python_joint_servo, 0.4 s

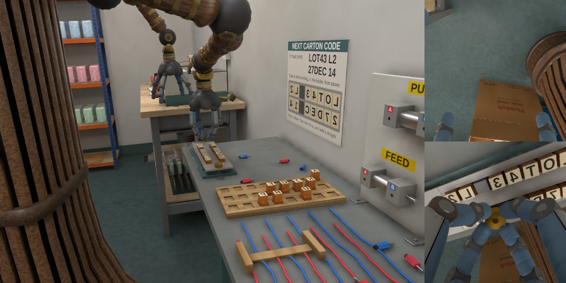R joints -23 76 -104 81 78 -74 -109, 382 357 925, 0 -1 -100, -80 -60 1, 22, tips 0 -21 178, 21 0 179, 0 21 179, -21 0 179. L joints 107 119 -142 115 106 -34 143, 211 744 1022, 0 0 -100, 93 -38 0, 195, tips 0 110 179, 110 0 179, 0 -110 179, -110 0 179. Torso joints 476. Base. Camera 413 -862 1271, -1 96 -30, 100 -1 -5
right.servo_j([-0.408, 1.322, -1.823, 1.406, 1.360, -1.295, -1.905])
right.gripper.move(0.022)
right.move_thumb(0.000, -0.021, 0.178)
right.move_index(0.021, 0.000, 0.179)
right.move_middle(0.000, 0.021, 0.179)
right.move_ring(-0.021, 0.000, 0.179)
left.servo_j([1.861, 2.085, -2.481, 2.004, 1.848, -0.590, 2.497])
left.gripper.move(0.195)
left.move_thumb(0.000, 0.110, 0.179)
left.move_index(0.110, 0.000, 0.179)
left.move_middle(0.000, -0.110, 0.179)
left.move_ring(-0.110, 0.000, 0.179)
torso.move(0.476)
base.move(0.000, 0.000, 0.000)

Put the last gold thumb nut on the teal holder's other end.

right.servo_j([-0.655, 1.323, -1.777, 1.064, 1.446, -1.269, -2.589])
right.gripper.move(0.007)
right.move_thumb(0.000, -0.014, 0.174)
right.move_index(0.010, 0.000, 0.173)
right.move_middle(0.000, 0.010, 0.173)
right.move_ring(-0.009, -0.001, 0.173)
left.servo_j([1.862, 2.086, -2.480, 2.006, 1.849, -0.590, 2.497])
